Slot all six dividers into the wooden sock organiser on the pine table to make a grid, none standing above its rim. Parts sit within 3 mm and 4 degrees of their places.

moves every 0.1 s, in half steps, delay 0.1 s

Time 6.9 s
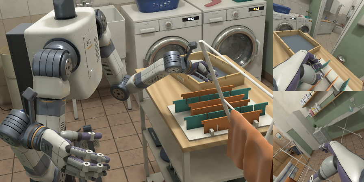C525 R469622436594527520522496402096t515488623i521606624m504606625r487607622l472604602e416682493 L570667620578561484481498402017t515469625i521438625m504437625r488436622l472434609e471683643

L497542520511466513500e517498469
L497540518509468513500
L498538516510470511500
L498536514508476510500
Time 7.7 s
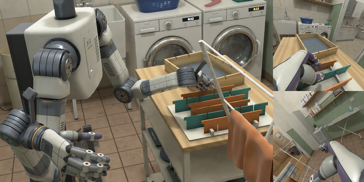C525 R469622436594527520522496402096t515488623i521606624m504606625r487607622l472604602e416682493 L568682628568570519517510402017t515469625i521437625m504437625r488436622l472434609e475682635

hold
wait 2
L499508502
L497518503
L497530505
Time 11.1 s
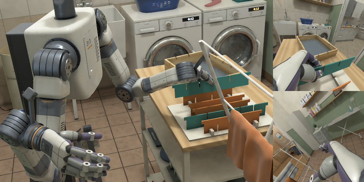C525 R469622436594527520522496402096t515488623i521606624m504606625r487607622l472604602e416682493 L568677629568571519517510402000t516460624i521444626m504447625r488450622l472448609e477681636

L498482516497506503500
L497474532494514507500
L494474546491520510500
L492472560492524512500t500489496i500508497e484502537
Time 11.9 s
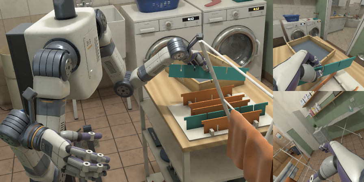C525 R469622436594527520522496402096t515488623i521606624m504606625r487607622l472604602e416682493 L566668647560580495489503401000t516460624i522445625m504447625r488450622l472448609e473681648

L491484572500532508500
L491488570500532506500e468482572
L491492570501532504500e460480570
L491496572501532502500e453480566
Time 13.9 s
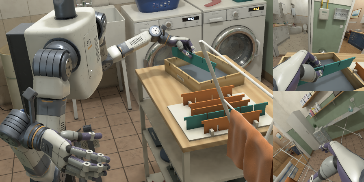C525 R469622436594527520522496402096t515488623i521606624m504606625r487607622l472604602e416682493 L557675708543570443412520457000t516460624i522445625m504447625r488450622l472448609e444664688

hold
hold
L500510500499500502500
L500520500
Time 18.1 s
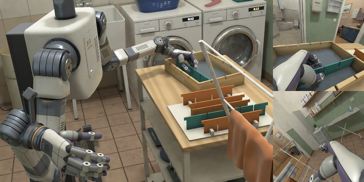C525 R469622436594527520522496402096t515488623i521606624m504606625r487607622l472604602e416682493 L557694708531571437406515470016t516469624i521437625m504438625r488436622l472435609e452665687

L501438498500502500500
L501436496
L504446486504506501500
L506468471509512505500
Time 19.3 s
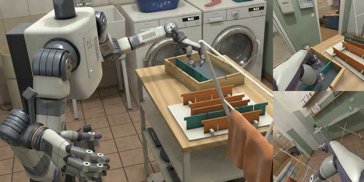C525 R469622436594527520522496402096t515488623i521606624m504606625r487607622l472604602e416682493 L562679684505588454401511509016t516469624i521437625m504438625r488436622l472435609e456655696

L515502421526530497500
L515500423524530496500
L513500423524530494500
L513502423523530492500
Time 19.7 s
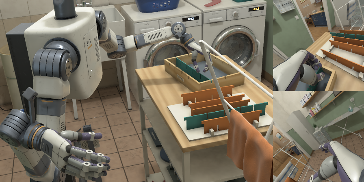C525 R469622436594527520522496402096t515488623i521606624m504606625r487607622l472604602e416682493 L564679668498596471406508533016t516469624i521437625m504438625r488436622l472435609e464652697

L513502423523530492500
L513502423523532490500
L513502423524532488500
L513502423522530487500
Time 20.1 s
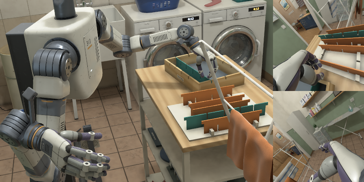C525 R469622436594527520522496402096t515488623i521606624m504606625r487607622l472604602e416682493 L567680653500599488417506555016t516469624i521437625m504438625r488436622l472435609e472652694

L511502422520530487500
L510502424519530484500
L510504424519532484500
L510504424519532482500
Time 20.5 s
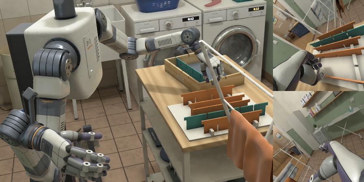C525 R469622436594527520522496402096t515488623i521606624m504606625r487607622l472604602e416682493 L569681639507600502429504571016t516469624i521437625m504438625r488436622l472435609e480654689

L510504424517532482500
L510504426515530481500
L509504428514530479500
L508504425512530478500
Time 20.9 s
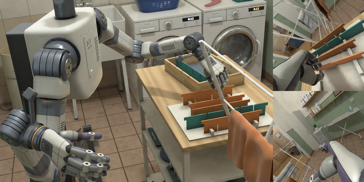C525 R469622436594527520522496402096t515488623i521606624m504606625r487607622l472604602e416682493 L572681621523596513450500587016t516469624i521437625m504438625r488436622l472435609e487656682

L508504425512530478500
L509504428511532476500
L509506430511530476500
L508506434508528477500
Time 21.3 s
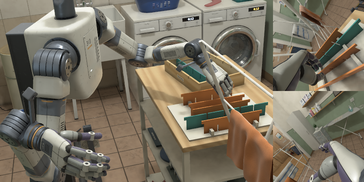C525 R469622436594527520522496402096t515488623i521606624m504606625r487607622l472604602e416682493 L575682606541590514470499596016t516469624i521437625m504438625r488436622l472435609e492658675

L507510444505524481500
L506514462504518486500
L504516478502510492500
L500512492
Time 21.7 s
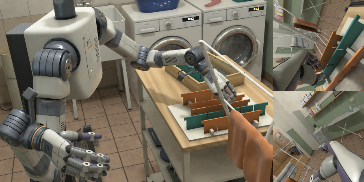C525 R469622436594527520522496402096t515488623i521606624m504606625r487607622l472604602e416682493 L577684594555583510487496599016t516469624i521437625m504438625r488436622l472435609e494660670

L499508498
hold
hold
hold
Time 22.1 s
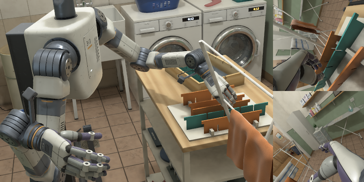C525 R469622436594527520522496402096t515488623i521606624m504606625r487607622l472604602e416682493 L577686593557582509489496599016t516469624i521437625m504438625r488436622l472435609e494661669

L501508502
L501516502
L500528500e489512495
L501536498e488516492
L501540498
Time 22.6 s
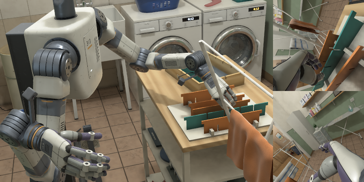C525 R469622436594527520522496402096t515488623i521606624m504606625r487607622l472604602e416682493 L577689593557582509489497599016t516469624i521437625m504438625r488436622l472435609e493662669

L501540498t499495500i500504500m500504500r500505500l500505500
L501532498
L500522500t500495500i500505500m500505500r500506500l500506500
L498512499t500495500i500505500m500505500r500506500l500506500
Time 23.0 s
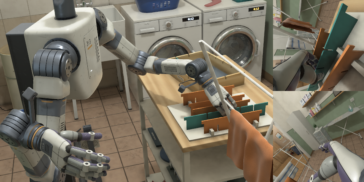C525 R469622436594527520522496402096t515488623i521606624m504606625r487607622l472604602e416682493 L578697593557582509488497599010t515466624i521440625m504440625r488440622l472439609e491664668

Lt500496500i500505500m500505500r500506500l500506500
Lt500496500i500505500m500505500r500506500l500505500
Lt500499500i500501500m500502500r500505500l500504500
Lt501494498i499503499m500500499
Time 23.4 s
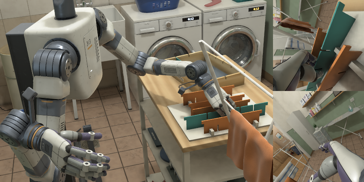C525 R469622436594527520522496402096t515488623i521606624m504606625r487607622l472604602e416682493 L577698593557582509489497599001t515462625i521445626m504446625r488447622l472446609e491665668

Lt501489496i499505498m500500499
Lt501486495i499506497m501502499r500502499
Li500507497
L500496500m500503499r501504498l501501500
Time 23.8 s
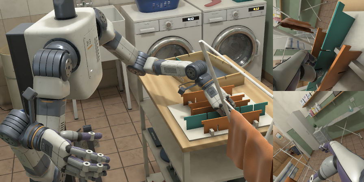C525 R469622436594527520522496402096t515488623i521606624m504606625r487607622l472604602e416682493 L577698593557582509489496599000t515461624i521445626m504446625r487449623l472448609e491665668

L500492500
L500486500
L500478500r500502499
L500460500
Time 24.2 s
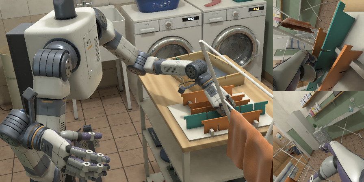C525 R469622436594527520522496402096t515488623i521606624m504606625r487607622l472604602e416682493 L577697593557582509489496599000t515461624i521445625m504447625r488450622l473449609e491664668

L501444498
L501436498
L500438500
L502450501
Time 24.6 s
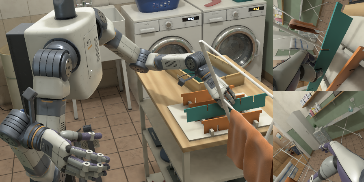C525 R469622436594527520522496402096t515488623i521606624m504606625r487607622l472604602e416682493 L577687593557582509489496599000t515461624i521445625m504447625r487450622l473449609e494662669

L500470500
L500486500
hold
hold
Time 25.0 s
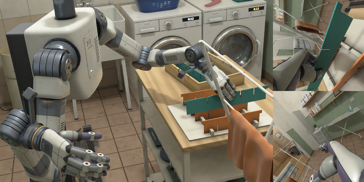C525 R469622436594527520522496402096t515488623i521606624m504606625r487607622l472604602e416682493 L577679593557582509489497599000t515461624i521445625m504447625r487450622l473449609e496659669

hold
L499494510500496500500
L500488525500490500500
L499490549500482500500
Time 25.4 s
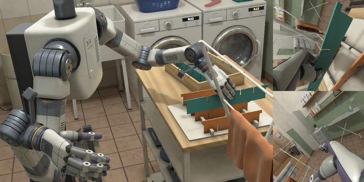C525 R469622436594527520522496402096t515488623i521606624m504606625r487607622l472604602e416682493 L577678594556582511487497599000t515461624i521445625m504447625r487450622l473449609e496659670

L499496572500474500500
L500498591502466501500
L501498598502462501500e463498536
L500500601502460501500e462498535
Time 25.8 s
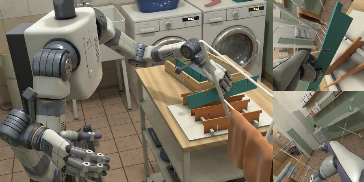C525 R469622436594527520522496402096t515488623i521606624m504606625r487607622l472604602e416682493 L577677610553582522467496594000t515461624i521445625m504447625r487450622l473449609e491658676

L500502599502462501500e464494534
L502500600502462501500e468490533
L502500602501462502500e471490530
L502500602501460502500
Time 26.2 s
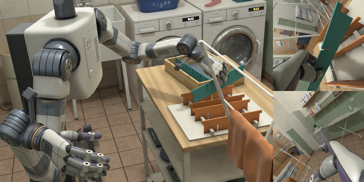C525 R469622436594527520522496402096t515488623i521606624m504606625r487607622l472604602e416682493 L577677629546582534445495584000t515461624i521445625m504447625r487450622l473449609e483657684

L502500602502460501500
L502500600502462501500t499487496r501503499
L502500602502462501500
L502500600501462502500
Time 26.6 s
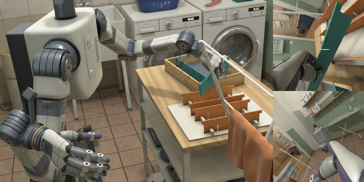C525 R469622436594527520522496402096t515488623i521606624m504606625r487607622l472604602e416682493 L577678651533582546424494565000t515460624i521445625m504447625r487450622l473449609e478655689

L502500602501460502500
L501500604501460502500
L502500602502462501500
L503500604502462501500
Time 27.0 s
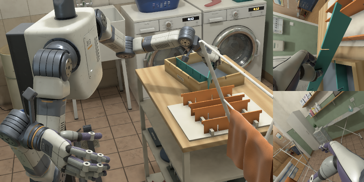C525 R469622436594527520522496402096t515488623i521606624m504606625r487607622l472604602e416682493 L577678676516582554408493538000t515460625i521445625m504447625r488450622l473449609e475652693

L503500602501462502500
L503498604501460502500
L502500600500462500500
L502500594500466500500
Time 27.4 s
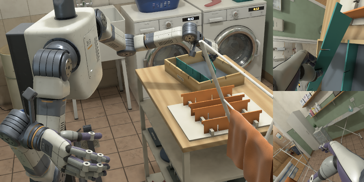C525 R469622436594527520522496402096t515488623i521606624m504606625r487607622l472604602e416682493 L577678697499582557401491511000t515460625i521445625m504447625r488450622l473449609e476650694

L502500583501470502500
L502498561502478501500
L502498538500486500500
L500498516500492500500
